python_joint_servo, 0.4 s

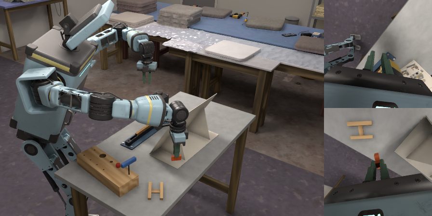R joints 119 33 -111 58 -76 79 7, 633 -317 159, 0 -1 -100, -27 96 0, 12. L joints 130 63 -106 120 97 -86 141, 419 303 208, 0 0 -100, 100 -8 0, 20. Torso joints 451. Base. Camera 675 -1519 1042, -8 87 -48, 99 10 2
right.servo_j([2.078, 0.571, -1.940, 1.019, -1.319, 1.385, 0.126])
right.gripper.move(0.012)
left.servo_j([2.261, 1.105, -1.858, 2.093, 1.686, -1.501, 2.454])
left.gripper.move(0.020)
torso.move(0.451)
base.move(0.000, 0.000, 0.000)

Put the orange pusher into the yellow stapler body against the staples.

right.servo_j([2.106, 0.612, -1.915, 1.127, -1.340, 1.408, -0.119])
right.gripper.move(0.009)
